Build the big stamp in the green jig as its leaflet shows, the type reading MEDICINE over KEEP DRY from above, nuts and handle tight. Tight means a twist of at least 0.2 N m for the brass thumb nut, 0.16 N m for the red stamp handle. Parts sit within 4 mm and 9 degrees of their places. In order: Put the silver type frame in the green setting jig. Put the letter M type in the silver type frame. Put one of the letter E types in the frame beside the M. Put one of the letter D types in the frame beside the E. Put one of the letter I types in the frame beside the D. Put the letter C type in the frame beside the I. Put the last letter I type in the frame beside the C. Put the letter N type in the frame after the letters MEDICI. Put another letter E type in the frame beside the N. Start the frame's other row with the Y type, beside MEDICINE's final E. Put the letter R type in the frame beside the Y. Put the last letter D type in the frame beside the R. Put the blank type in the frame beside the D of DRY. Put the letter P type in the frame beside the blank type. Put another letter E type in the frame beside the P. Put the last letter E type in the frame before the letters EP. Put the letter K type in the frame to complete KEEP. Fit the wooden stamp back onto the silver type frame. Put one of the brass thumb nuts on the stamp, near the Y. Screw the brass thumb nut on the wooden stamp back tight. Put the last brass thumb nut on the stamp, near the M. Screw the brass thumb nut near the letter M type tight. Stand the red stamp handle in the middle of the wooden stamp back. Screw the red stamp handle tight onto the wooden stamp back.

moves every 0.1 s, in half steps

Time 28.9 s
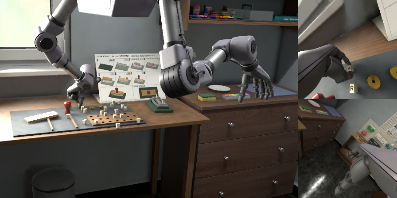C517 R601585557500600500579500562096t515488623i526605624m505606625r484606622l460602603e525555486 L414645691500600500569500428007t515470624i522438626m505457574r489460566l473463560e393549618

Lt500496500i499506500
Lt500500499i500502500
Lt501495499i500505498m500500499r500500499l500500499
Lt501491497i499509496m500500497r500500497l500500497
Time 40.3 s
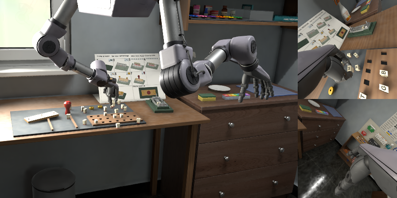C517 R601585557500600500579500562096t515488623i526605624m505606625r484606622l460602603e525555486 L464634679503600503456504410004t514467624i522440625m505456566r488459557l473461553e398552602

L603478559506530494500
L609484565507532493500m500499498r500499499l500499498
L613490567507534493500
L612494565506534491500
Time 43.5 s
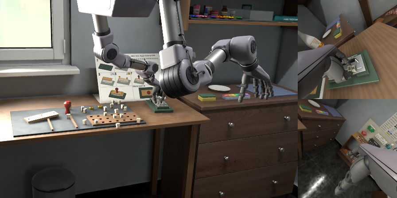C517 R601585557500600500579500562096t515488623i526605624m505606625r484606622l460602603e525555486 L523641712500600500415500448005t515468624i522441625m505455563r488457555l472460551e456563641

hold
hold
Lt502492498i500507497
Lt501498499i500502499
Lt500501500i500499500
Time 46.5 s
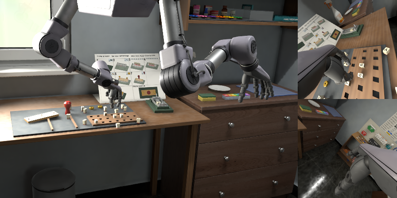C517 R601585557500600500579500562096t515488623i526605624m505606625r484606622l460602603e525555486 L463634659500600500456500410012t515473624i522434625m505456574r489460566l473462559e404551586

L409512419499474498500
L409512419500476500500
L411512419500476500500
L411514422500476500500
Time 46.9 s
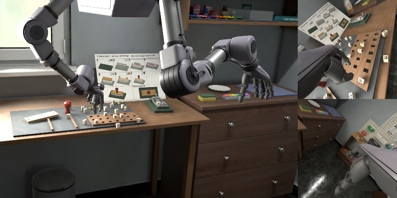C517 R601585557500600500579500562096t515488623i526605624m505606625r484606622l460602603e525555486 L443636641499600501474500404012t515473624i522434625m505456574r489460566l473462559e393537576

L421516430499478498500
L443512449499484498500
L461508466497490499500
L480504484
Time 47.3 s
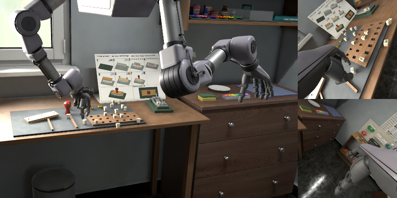C517 R601585557500600500579500562096t515488623i526605624m505606625r484606622l460602603e525555486 L432638631500600500484500401012t515473624i522434625m505456574r489460566l473462559e387529574

L494502494500498500500
L500500500
hold
L501502502
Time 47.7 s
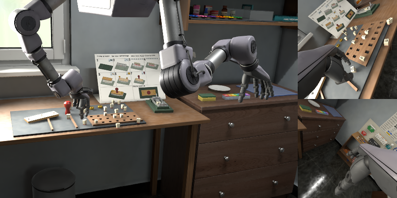C517 R601585557500600500579500562096t515488623i526605624m505606625r484606622l460602603e525555486 L432638631500600500484500401012t515473624i522434625m505456574r489460566l473462559e387529574

L503512508
L503520512
L501526509
L499528503
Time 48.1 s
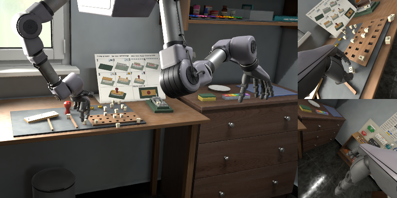C517 R601585557500600500579500562096t515488623i526605624m505606625r484606622l460602603e525555486 L432643633500600500484500401012t515473624i522434625m505456574r489460566l473462559e388532576

L500516500
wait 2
Lt501499500i500501500
Lt501496500i500504500
L500502500
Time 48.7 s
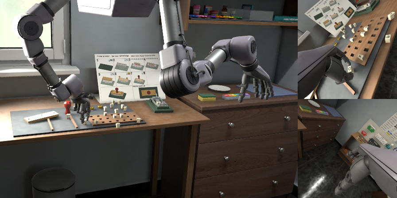C517 R601585557500600500579500562096t515488623i526605624m505606625r484606622l460602603e525555486 L432644633500600500484500401010t515471624i522435625m505456574r489460566l473462559e389534577

Li500504500
L500500500t500497500i500504500
Li500504500
Lt500499500i500502500
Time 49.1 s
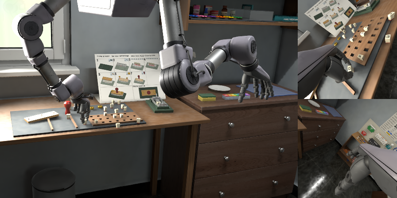C517 R601585557500600500579500562096t515488623i526605624m505606625r484606622l460602603e525555486 L432644633500600500484500401006t515469624i522439626m505456574r489460566l473462559e389534577

Lt500495499i499505498m500500499r500500498l500500499
Lt501491497i499509496m500500497r500500497l500500497
Lt501490497i499510496
L501496502t502489497i499510497m500500497r500500497l500500498
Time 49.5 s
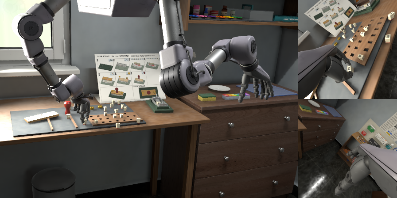C517 R601585557500600500579500562096t515488623i526605624m505606625r484606622l460602603e525555486 L432644633500600500484500401005t515468624i522440625m505456571r489460563l473462557e389534577

L502486503m500500497r500500497l500500498
L511474510500502500500m500500497l500500498
L535472532502510499500m500500497r500500497l500500498
L563474556505518497500
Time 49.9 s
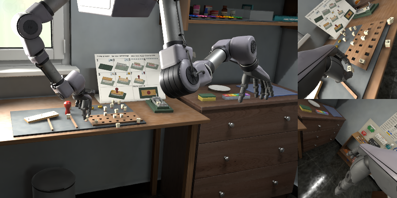C517 R600585557500600500579500562096t515488623i526605624m505606625r484606622l460602603e525555486 L435640636500600500481500402004t515468624i522440625m505456568r489460560l473462555e389533576

L582478573505522497500m500500497r500499497l500499498
L584482577505522497500
L588484579507524496500i499511496m500500497r500499498l500499498
L587484582507526496500
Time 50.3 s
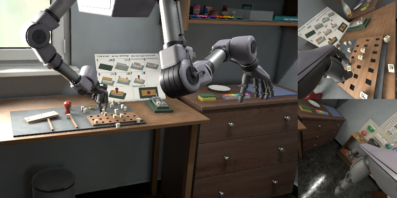C517 R601585557500600500579500562096t515488623i526605624m505606625r484606622l460602603e525555486 L453636653504600504465505407004t515468624i522440625m505456565r488459557l473461552e395543582

L588486583505526497500
L589488581505524497500m500499499r500499499l500499499
L589490581505524497500
L587492582505524497500
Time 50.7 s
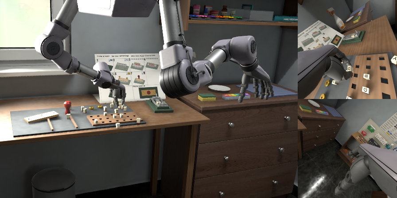C517 R601585557500600500579500562096t515488623i526605624m505606625r484606622l460602603e525555486 L473633671508599506448510415005t515468624i522440625m505455563r488458556l472460551e406554594

L586492580505524497500
L590494582504526495500
L587496582504526495500
L588496583504526495500
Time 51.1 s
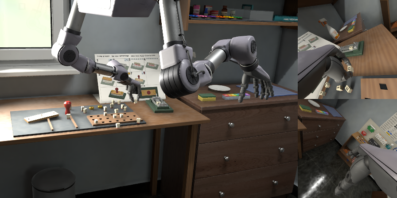C517 R601585557500600500579500562096t515488623i526605624m505606625r484606622l460602603e525555486 L492632689513599507433514427005t515468624i522440625m505455563r488457556l472460551e418562612

L587498582504526495500
L587500582503524493500
L582502578503522493500
L576504572503522493500
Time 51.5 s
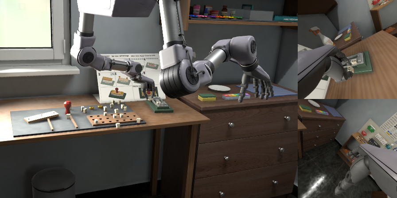C517 R601585557500600500579500562096t515488623i526605624m505606625r484606622l460602603e525555486 L509632705518598507423518439005t515468624i522440625m505455563r488457556l472460551e434565631

L557504554502518496500
L537504535501510497500
L517504515500504500500
L505502504500502500500
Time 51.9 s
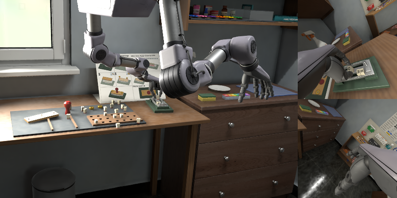C517 R601585557500600500579500562096t515488623i526605624m505606625r484606622l460602603e525555486 L521633715522597506417521448005t515468624i522440625m505455563r488457556l472460551e444563641

hold
Lt503489497l500499500
L500502500
L499512498
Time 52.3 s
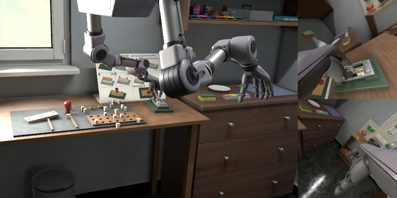C517 R601585557500600500579500562096t515488623i526605624m505606625r484606622l460602603e525555486 L521634715522597505417521449005t515468624i522440625m505455563r488457556l472460551e444563641

L499522498
L499524498
L500518500
L499512498
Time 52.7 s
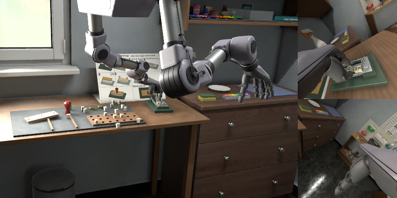C517 R601585557500600500579500562096t515488623i526605624m505606625r484606622l460602603e525555486 L521638715522597505417521449005t515468624i522440625m505455563r488457556l472459551e446563642

hold
L496504498501502504500
L496504498498502511500
L504506499494500520500
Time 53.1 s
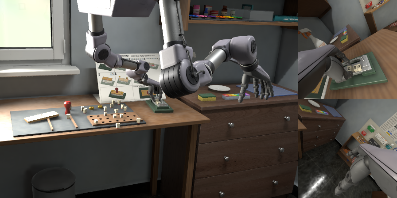C517 R601585557500600500579500562096t515488623i526605624m505606625r484606622l460602603e525555486 L520639715520598505416520449005t515468624i522440625m505455563r488457556l472459551e447563642

L511506502493500529500
L512506500493500526500
L509504496497500517500
L506504494498500508500
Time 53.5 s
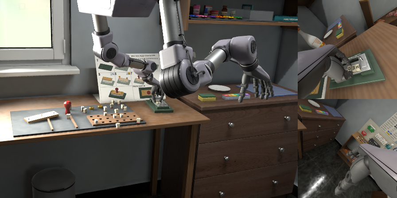C517 R601585557500600500579500562096t515488623i526605624m505606625r484606622l460602603e525555486 L521640715501600500414501449005t515468624i522440625m505455563r488457556l472459551e455562643

L503502493
hold
hold
Lt503490497i499510496
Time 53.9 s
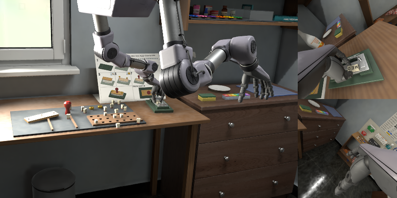C517 R601585557500600500579500562096t515488623i526605624m505606625r484606622l460602603e525555486 L522640714500600500414500449005t515468624i522440625m505455563r488457556l472459551e456562643

Lt501495499i499505499
Lt500501500i500499500
L502500499
Lt500501500
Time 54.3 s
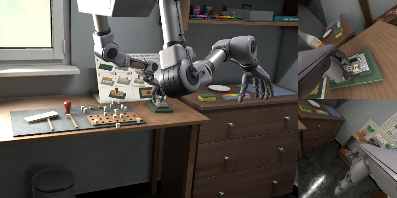C517 R601585557500600500579500562096t515488623i526605624m505606625r484606622l460602603e525555486 L522641714500600500414500449007t515469624i522439626m505455563r488457556l472459551e456562643

Li500499500
L500498500t500501500i500498500
Lt500503500i500496500
Li500497500
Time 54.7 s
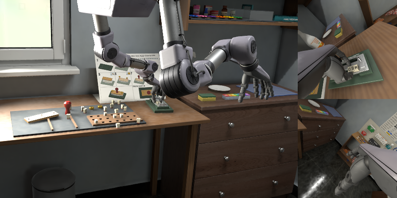C517 R601585557500600500579500562096t515488623i526605624m505606625r484606622l460602603e525555486 L522640714500600500414500449011t515471624i522436625m505455563r488457556l472459551e456562643

Lm500501502r500501502l500501502
Li500499500m500501506r500501505l501502505
Lm500502507r500503506l501502506
Lm500501507r500502506l500502505
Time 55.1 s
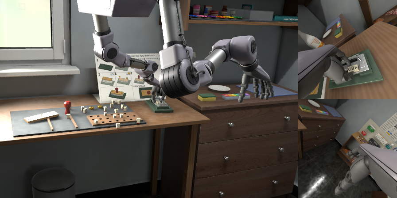C517 R601585557500600500579500562096t515488623i526605624m505606625r484606622l460602603e525555486 L522640714500600500414500449012t515472624i522434625m505457569r489460561l473462556e456562643

L497492499m500500505r500501505l500501503
L497480499500502500500m500499504l500500502
L477476494500516500500r500500502
L448478486500536500500l500500501
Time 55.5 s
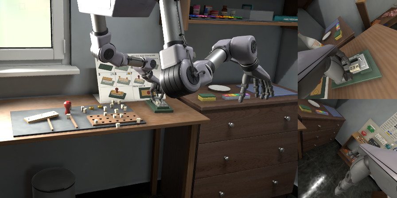C517 R601585557500600500579500562096t515488623i526605624m505606625r484606622l460602603e525555486 L519636713500600500410500456012t515472624i522434625m505457574r489460565l473462559e452562642

L423484481500550500500r500500501
L416490478500558500500t500501500
L415496477499562498500
L413500476497564499500
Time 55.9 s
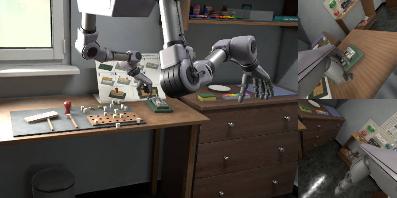C517 R601585557500600500579500562096t515488623i526605624m505606625r484606622l460602603e525555486 L501635708500600501400500498013t514473624i522434625m505456574r489460566l473462559e433560647

L413504476497562499500
L413506476497562499500
L414510478498560501500
L417512480498558501500
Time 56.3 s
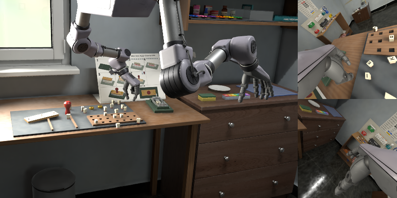C517 R601585557500600500579500562096t515488623i526605624m505606625r484606622l460602603e525555486 L482636703500600501409499542013t514473624i522434625m505456574r489460566l473462559e422555654

L431512483497548499500
L451512487497536499500
L471508493498522501500
hold
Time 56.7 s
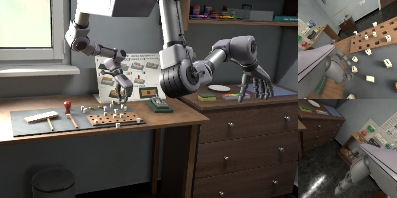C517 R601585557500600500579500562096t515488623i526605624m505606625r484606622l460602603e525555486 L473638700500600500421500561013t514473624i522434625m505456574r489460566l473462559e420553656

L497500499
hold
hold
L502508496
L508520490500502500500
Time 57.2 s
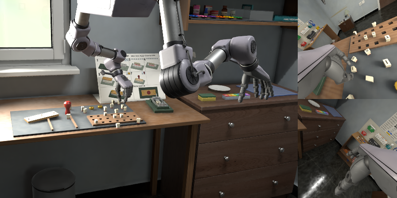C517 R601585557500600500579500562096t515488623i526605624m505606625r484606622l460602603e525555486 L473639700500600500421500562013t514473624i522434625m505456574r489460566l473462559e421553656

L508528487
L504530495
L500520500
L500508500
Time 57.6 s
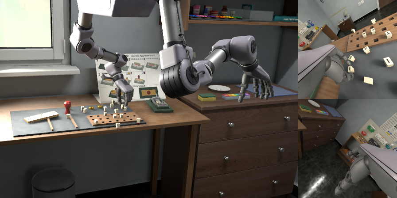C517 R601585557500600500579500562096t515488623i526605624m505606625r484606622l460602603e525555486 L474644699500600500422500562013t514473624i522434625m505456574r489460566l473462559e425555655

hold
hold
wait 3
L499500503
hold
